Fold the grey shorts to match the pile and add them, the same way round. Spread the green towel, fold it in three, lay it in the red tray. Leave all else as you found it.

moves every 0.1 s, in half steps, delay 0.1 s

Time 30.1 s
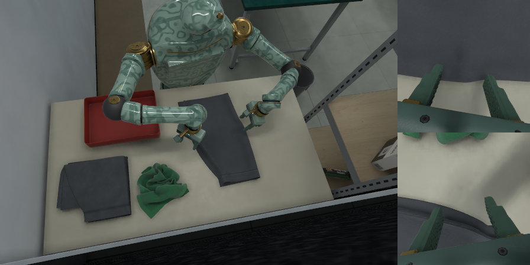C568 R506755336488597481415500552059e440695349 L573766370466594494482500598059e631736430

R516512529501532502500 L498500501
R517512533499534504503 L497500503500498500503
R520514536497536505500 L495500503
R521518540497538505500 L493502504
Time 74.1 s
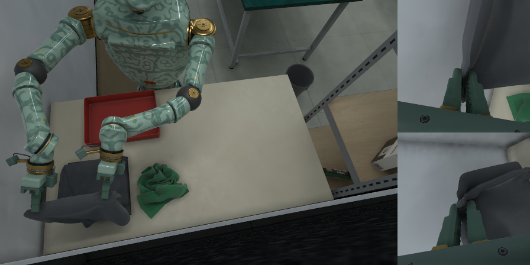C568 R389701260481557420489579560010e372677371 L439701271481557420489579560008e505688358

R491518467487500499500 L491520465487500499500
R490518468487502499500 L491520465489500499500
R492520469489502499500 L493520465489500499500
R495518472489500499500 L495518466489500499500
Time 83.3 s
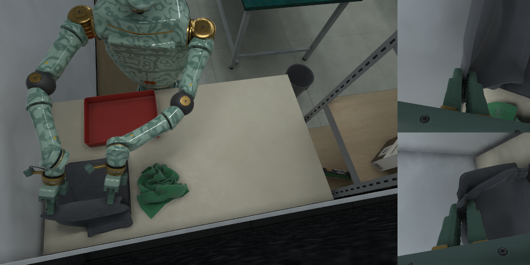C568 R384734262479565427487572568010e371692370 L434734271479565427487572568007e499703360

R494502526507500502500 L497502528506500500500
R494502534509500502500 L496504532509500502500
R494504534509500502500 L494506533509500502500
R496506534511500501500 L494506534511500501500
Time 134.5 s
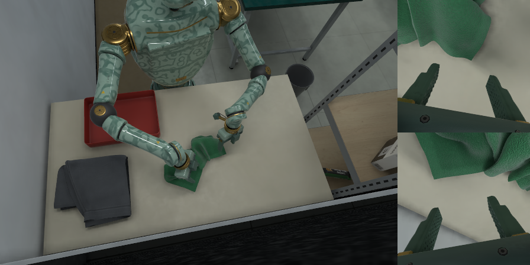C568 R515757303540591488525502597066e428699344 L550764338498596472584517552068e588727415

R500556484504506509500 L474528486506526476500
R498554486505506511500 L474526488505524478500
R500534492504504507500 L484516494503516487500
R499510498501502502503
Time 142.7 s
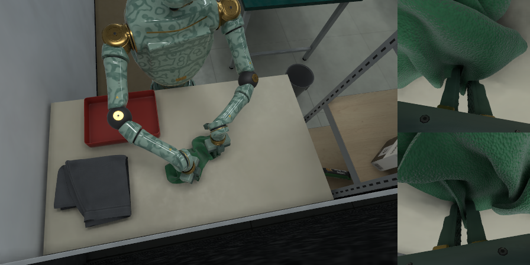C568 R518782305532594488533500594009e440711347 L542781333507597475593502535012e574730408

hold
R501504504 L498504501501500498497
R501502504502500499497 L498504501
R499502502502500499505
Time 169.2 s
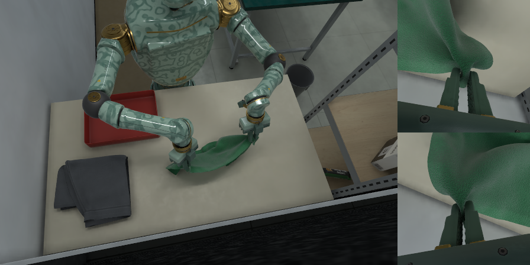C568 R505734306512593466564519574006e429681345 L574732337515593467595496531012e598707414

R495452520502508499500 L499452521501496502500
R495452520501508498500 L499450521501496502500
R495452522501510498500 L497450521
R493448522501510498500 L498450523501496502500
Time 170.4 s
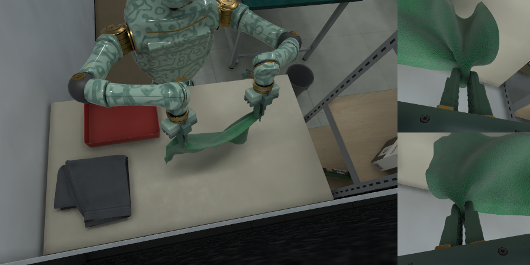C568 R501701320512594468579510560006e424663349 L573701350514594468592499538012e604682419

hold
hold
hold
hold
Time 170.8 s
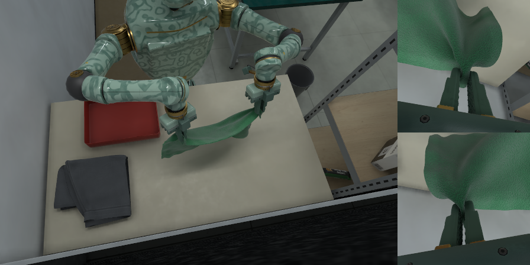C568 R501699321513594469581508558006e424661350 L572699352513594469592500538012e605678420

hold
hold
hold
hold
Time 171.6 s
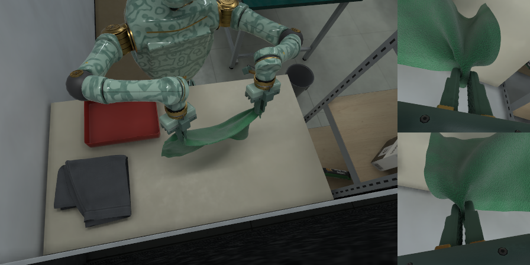C568 R501698322513594468581508558006e424661350 L572698352513594469592500538012e605678420

hold
hold
hold
hold
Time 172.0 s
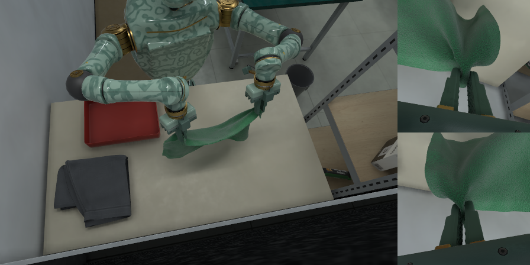C568 R501699321513594468581508558006e424661350 L572698352513594469592500538012e605678420

hold
hold
hold
hold
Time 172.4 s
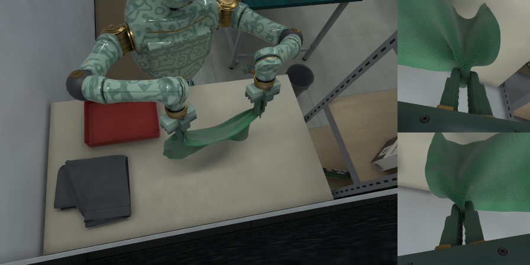C568 R501699321513594468581508558006e424661350 L572698352513594469592500538012e605678420

hold
hold
hold
hold
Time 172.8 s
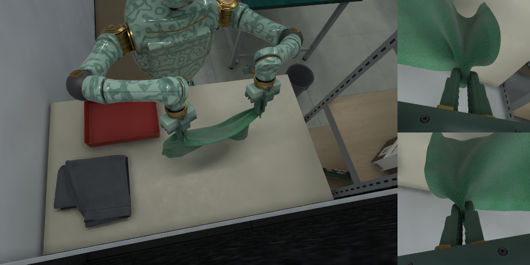C568 R501699321513594468581508558006e424661350 L572698352513594469592500538012e605678420

hold
hold
hold
hold
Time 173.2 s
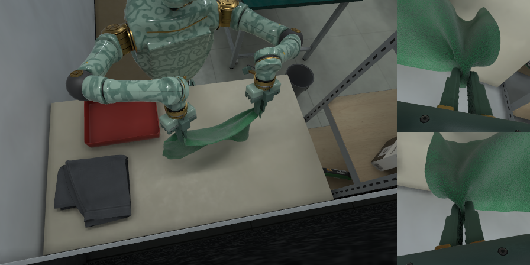C568 R501699321513594468581508558006e424661350 L572698352513594469592500538012e605678420

hold
hold
hold
hold
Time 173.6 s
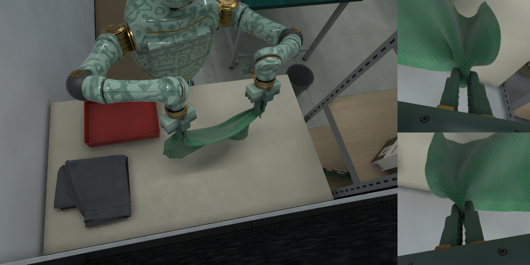C568 R501699321513594468581508558006e424661350 L572698352513594469592500538012e605678420

hold
hold
hold
hold
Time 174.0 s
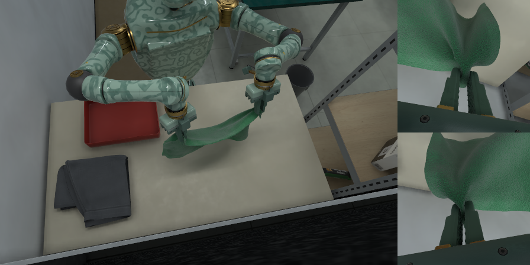C568 R501699321513594468581508558006e424661350 L572698352513594469592500538012e605678420

hold
hold
hold
hold
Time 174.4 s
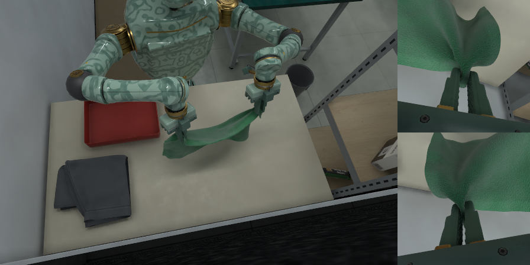C568 R501699321513594468581508558006e424661350 L572698352513594469592500538012e605678420

hold
hold
hold
hold
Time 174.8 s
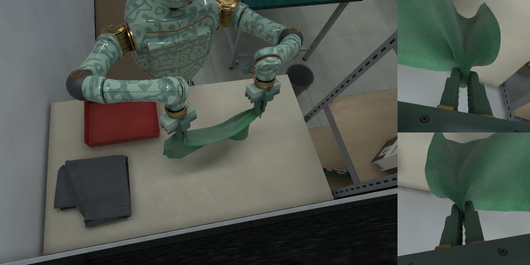C568 R501699321513594468581508558006e424661350 L572698352513594469592500538012e605678420

hold
hold
hold
hold
hold
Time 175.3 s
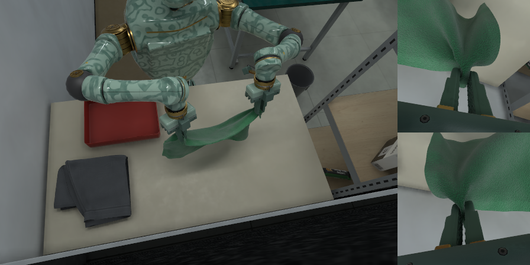C568 R501699321513594468581508558006e424661350 L572698352513594469592500538012e605678420

hold
hold
hold
hold
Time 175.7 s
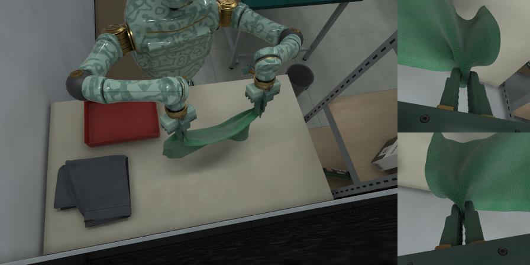C568 R501699321513594468581508558006e424661350 L572698352513594469592500538012e605678420

hold
hold
hold
hold
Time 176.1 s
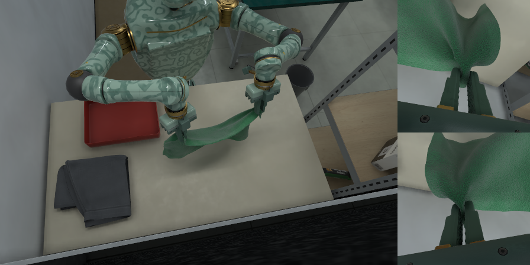C568 R501699321513594468581508558006e424661350 L572698352513594469592500538012e605678420

hold
hold
hold
R494496516 L498496515
R487494530499504498500 L495492530498498501500e512498515
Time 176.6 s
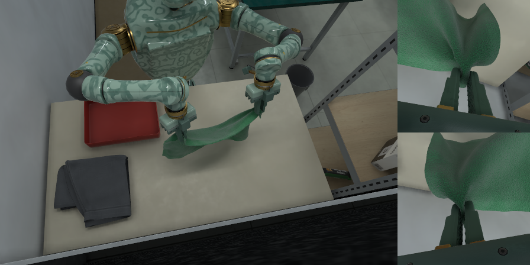C568 R501699321513594468581508558006e424661350 L572698352513594469592500538012e605678420

R483490537 L494490541
R483490537501504498500 L492492541500500500500
R484492535501506498500 L493492537
R484494533 L493492537
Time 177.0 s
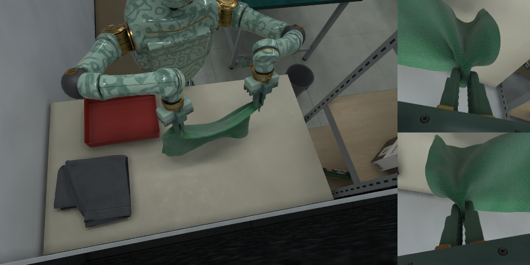C568 R498697328514594468582507556006e420660351 L571697359513594468592500539012e607677424

R484492535500504500500 L494492539500500500500
R484492535500506500500 L494492539
R484492535501506498500 L494492539
R484492535501504498500 L493492537500500500500
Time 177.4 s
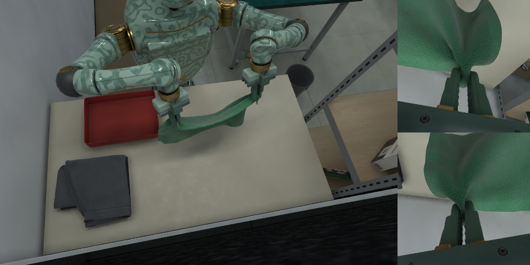C568 R495696334513594467584507554006e416659352 L570696366513594468592500539012e610674429

R484492535501504498500 L491490537
R484492535499504498500 L492492539
R484492535500504500500 L494492539500500500500
R486494533500506500500 L494492534
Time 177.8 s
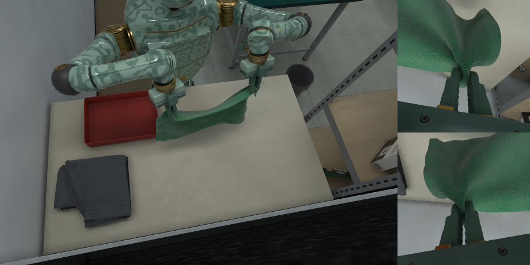C568 R491694342514593467586505551006e413659353 L568694374514593467592500539012e612671434

R491496521 L495494522
L498498509
hold
hold
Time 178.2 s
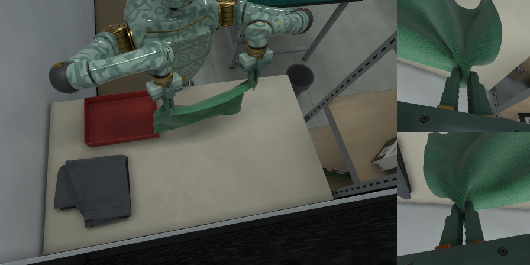C568 R489693347514593467587505549006e412658354 L567693379514594467592500539012e613670437

hold
hold
hold
hold
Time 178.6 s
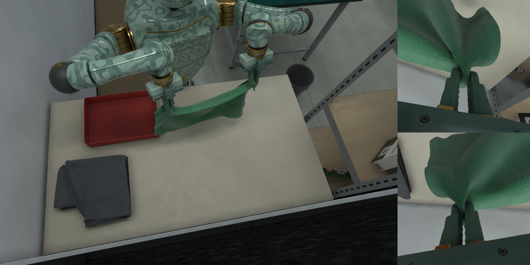C568 R489693347514593467587505549006e412658354 L567693379514594467592500539012e613670437

B499502499
B496507497
B492513495
B489519492
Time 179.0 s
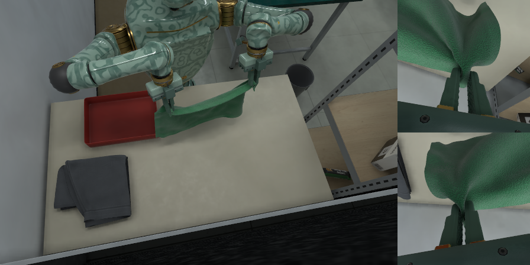C568 R490694347513593467587505548006e412658355 L567693379514594467592500538012e614670437

B486525490
B484530488
B481535486
B479539484
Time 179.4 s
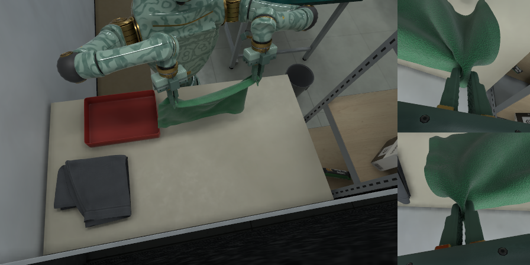C568 R493694356513593466589505546006e416658366 L572693386513594467593500536012e620670443

B477542483
B476544482
B475546482
B474547481
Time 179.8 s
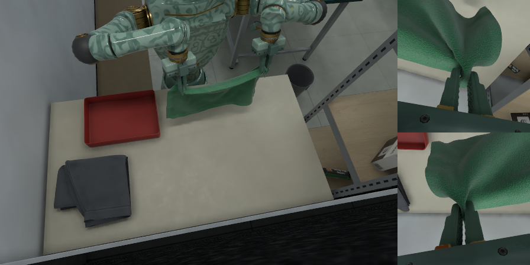C568 R501693371511593466591505542006e424658385 L581693397511594466595500531012e631670451

B474547481
B474546481
B476544482
B477542483
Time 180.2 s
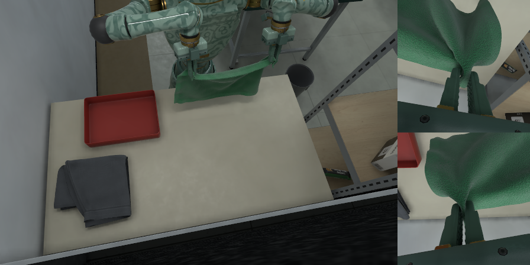C568 R509693386509593465593505537006e434658406 L590693408509594466596500526012e644670461

B479539484
B480535486
B483531488
B485526490
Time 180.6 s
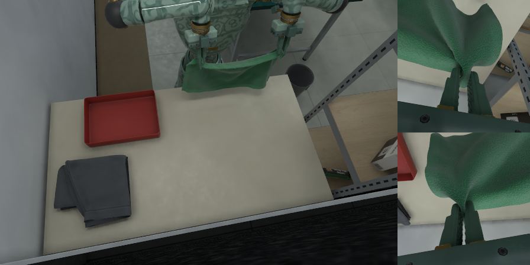C568 R517693400507593465594505532006e443658423 L600693418507594465598500522012e656670468

B489520491
B492514494
B495508497
hold
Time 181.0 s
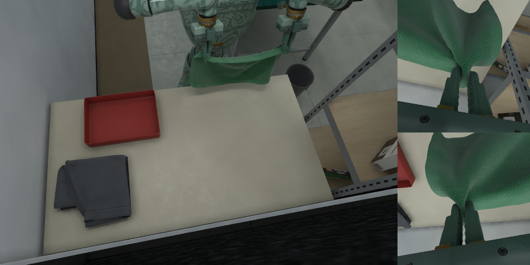C568 R523693408506593464595505530006e449658432 L606693424506593465598500519012e663670471

hold
hold
hold
hold
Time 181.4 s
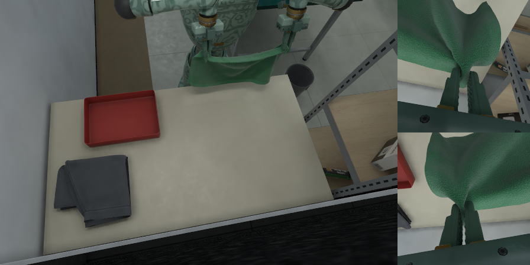C568 R523693409506593465595505529006e449658433 L606693425506594465598500518012e663670472

hold
hold
hold
hold
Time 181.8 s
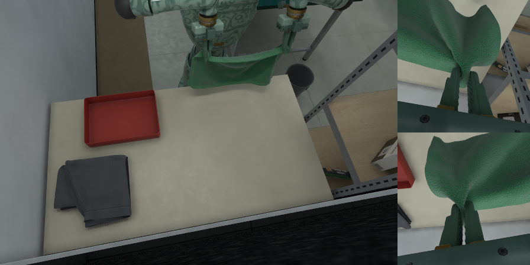C568 R523693409506593465595505529006e449658433 L606693425506594465598500518012e663670472

hold
hold
hold
hold
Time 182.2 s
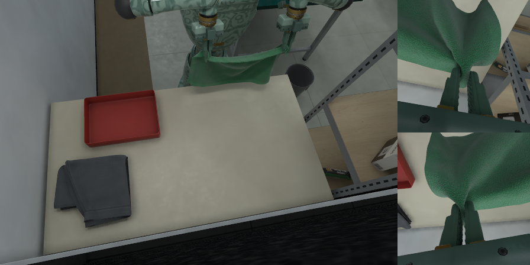C568 R523693409506593465595505529006e449658433 L606693425506594465598500518012e663670472

hold
hold
hold
hold
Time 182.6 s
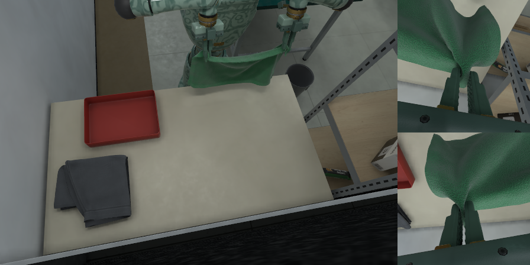C568 R523693409506593465595505529006e449658433 L606693425506594465598500518012e663670472

hold
hold
hold
hold
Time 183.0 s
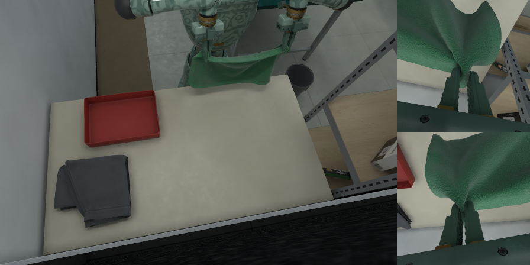C568 R523693409506593465595505529006e449658433 L606693425506594465598500518012e663670472

hold
hold
hold
hold
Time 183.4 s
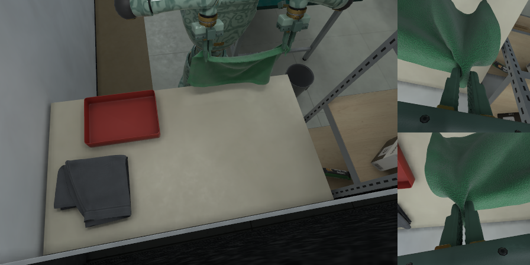C568 R523693409506593465595505529006e449658433 L606693425506594465598500518012e663670472

hold
hold
hold
hold
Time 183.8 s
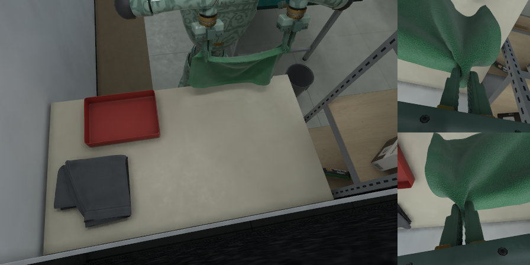C568 R523693409506593465595505529006e449658433 L606693425506594465598500518012e663670472

hold
hold
hold
hold
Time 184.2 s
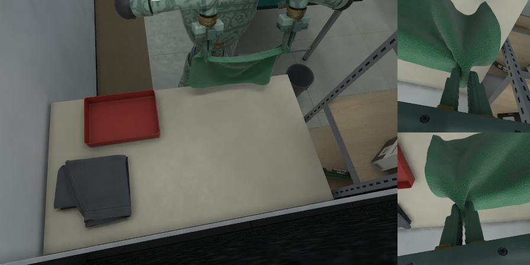C568 R523693409506593465595505529006e449658433 L606693425506594465598500518012e663670472

hold
hold
hold
hold
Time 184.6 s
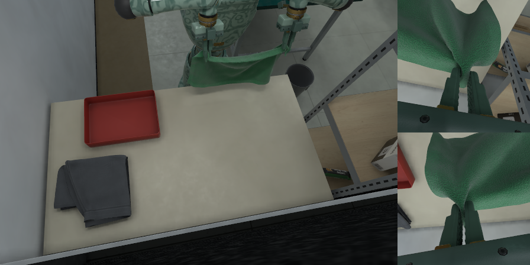C568 R523693409506593465595505529006e449658433 L606693425506594465598500518012e663670472

hold
hold
hold
hold
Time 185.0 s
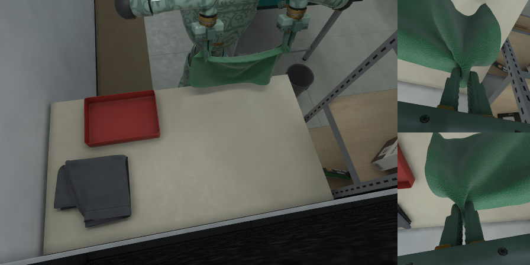C568 R523693409506593465595505529006e449658433 L606693425506594465598500518012e663670472

hold
hold
hold
hold
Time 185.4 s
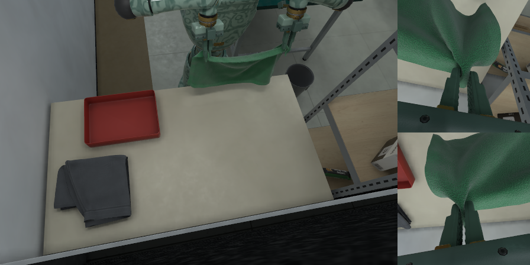C568 R523693409506593465595505529006e449658433 L606693425506594465598500518012e663670472

hold
hold
hold
hold
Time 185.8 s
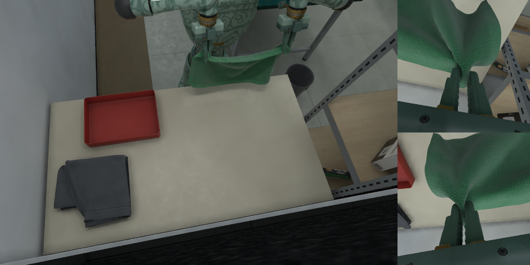C568 R523693409506593465595505529006e449658433 L606693425506594465598500518012e663670472

hold
hold
hold
hold
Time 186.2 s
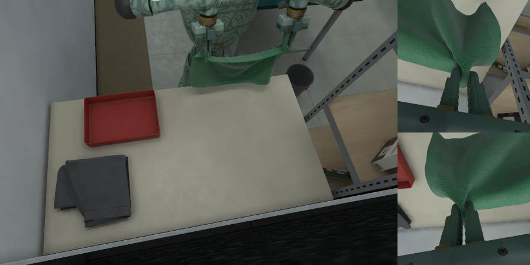C568 R523693409506593465595505529006e449658433 L606693425506594465598500518012e663670472

hold
R500516500 L500516500
R499532498 L499532498
R499542496 L501542496
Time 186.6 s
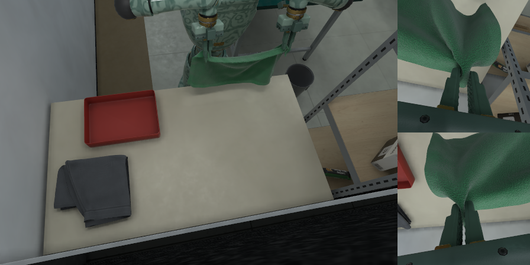C568 R523695409506593465595505529006e449658433 L606694425506593465598500518012e663670472

R500540494 L502542493
R500542492 L502542493
R499542490 L502542491
R501542487 L503544489
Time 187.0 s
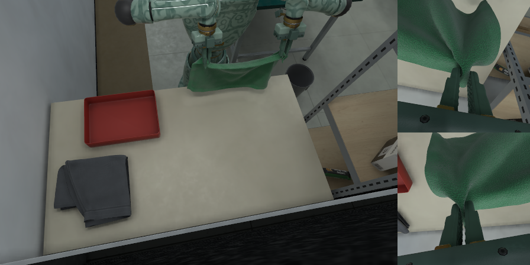C568 R523704408506593465595505529006e448663431 L606704423506594465598500519012e664677471

R503542487499500498500 L503544487
R504544483 L504544483
R502544477 L505544478
R504546468 L507546469
